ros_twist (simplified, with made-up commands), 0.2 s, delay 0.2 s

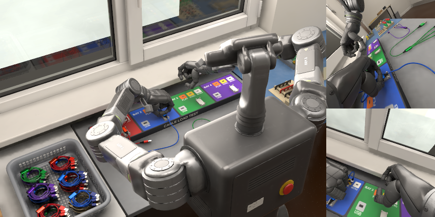R 609 -216 107, 14 40 -91, 99 -1 14, 13, tips 17 27 106, 17 67 107, 7 43 74, -10 41 66, -22 39 60. L 555 -96 42, 0 -20 -98, 1 98 -20, 0, tips 17 -42 105, 19 -51 107, 7 -44 63, -10 -43 55, -22 -41 51. Base. Camera -482 551 1160, 64 -39 -67, -52 -85 0

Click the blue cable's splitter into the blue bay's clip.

right_twist: {linear: {x: -0.002, y: 0.000, z: 0.002}, angular: {x: 0.00, y: 0.00, z: 0.00}}
right_gripper: {position: 0.013}
right_thumb: {thumb_x: 0.000, thumb_y: 0.000, thumb_z: 0.000}
right_index: {index_x: 0.000, index_y: 0.000, index_z: 0.000}
right_middle: {middle_x: 0.000, middle_y: 0.000, middle_z: 0.000}
right_ring: {ring_x: 0.000, ring_y: 0.000, ring_z: 0.000}
right_little: {little_x: 0.000, little_y: 0.000, little_z: 0.000}
left_twist: {linear: {x: -0.002, y: 0.006, z: -0.036}, angular: {x: 0.00, y: 0.00, z: 0.00}}
left_gripper: {position: 0.000}
left_thumb: {thumb_x: 0.000, thumb_y: 0.000, thumb_z: 0.000}
left_index: {index_x: 0.000, index_y: 0.008, index_z: 0.000}
left_middle: {middle_x: 0.000, middle_y: 0.000, middle_z: 0.000}
left_ring: {ring_x: 0.000, ring_y: 0.000, ring_z: 0.000}
left_little: {little_x: 0.000, little_y: 0.000, little_z: 0.000}
cmd_vel: {linear: {x: 0.000, y: 0.000}, angular: {z: 0.00}}
